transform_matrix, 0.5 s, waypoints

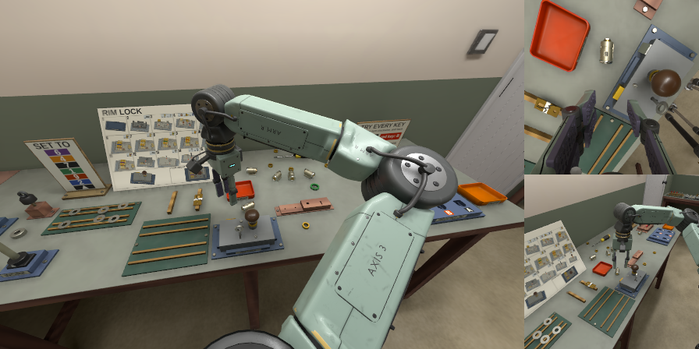R 635 18 122, 0 0 -100, -88 -48 0, 41. Base. Camera 241 -14 490, 78 -13 -61, -16 -99 0
matrix: 0.476 -0.879 -0.001 0.635 -0.879 -0.476 0.002 0.018 -0.003 0.000 -1.000 0.122; gripper: 0.041
base: 0.000 0.000 0.000

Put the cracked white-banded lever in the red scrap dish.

matrix: 0.963 -0.268 0.001 0.721 -0.268 -0.963 0.002 0.105 0.001 -0.002 -1.000 0.072; gripper: 0.040
